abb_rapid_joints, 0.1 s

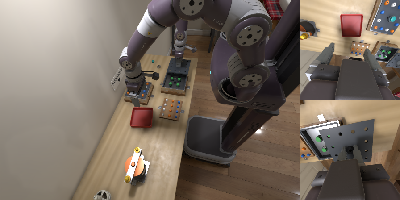R joints -6 30 32 118 3 0 3, 334 -161 115, 1 0 -100, -1 -100 0, 23. L joints 7 21 27 92 0 40 -7, 457 238 244, 0 0 -100, 0 -100 0, 94. Torso joints 804. Base. Camera 226 624 800, 26 -54 -80, -95 -27 -12
T_ROB_R: MoveAbsJ [-5.8,29.8,32.1,117.8,3.4,-0.4,2.8], vmax, fine, tool0;
T_ROB_R: g_MoveTo 23.3;
T_ROB_L: MoveAbsJ [7.0,21.1,27.4,91.8,-0.1,39.7,-6.9], vmax, fine, tool0;
T_ROB_L: g_MoveTo 94.0;
Set_torso [804.2];
Set_base [0.0,0.0,0.0];

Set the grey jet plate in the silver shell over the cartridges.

T_ROB_R: MoveAbsJ [-13.3,30.5,29.3,116.9,-2.0,2.8,15.8], vmax, fine, tool0;
T_ROB_R: g_MoveTo 0.0;
T_ROB_L: MoveAbsJ [7.0,21.1,27.4,91.9,0.0,39.7,-7.0], vmax, fine, tool0;
Set_base [-0.2,0.1,0.0];
